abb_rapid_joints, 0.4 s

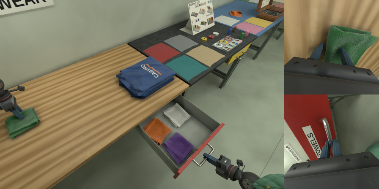R joints 24 80 -95 121 -90 -30 46, 391 -357 686, 68 56 -47, -36 -30 -88, 12. L joints 74 83 -101 93 96 -70 -43, 586 701 819, -15 -12 -98, -76 -62 19, 54. Torso joints 738. Base. Head 0 48. Camera 135 1 1495, 67 0 -75, 0 -100 0
T_ROB_R: MoveAbsJ [23.6,80.2,-94.8,120.6,-89.5,-30.1,46.1], vmax, fine, tool0;
T_ROB_R: g_MoveTo 11.8;
T_ROB_L: MoveAbsJ [74.3,82.8,-101.2,92.8,95.5,-70.4,-43.0], vmax, fine, tool0;
T_ROB_L: g_MoveTo 54.2;
Set_torso [738.0];
Set_base [0.0,0.0,0.0];
Set_head [-0.1,48.1];

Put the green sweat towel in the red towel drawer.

T_ROB_R: MoveAbsJ [23.7,80.2,-94.8,120.6,-89.4,-30.0,46.3], vmax, fine, tool0;
T_ROB_R: g_MoveTo 0.4;
T_ROB_L: MoveAbsJ [73.8,82.4,-101.2,92.0,97.0,-71.0,-43.9], vmax, fine, tool0;
T_ROB_L: g_MoveTo 44.1;
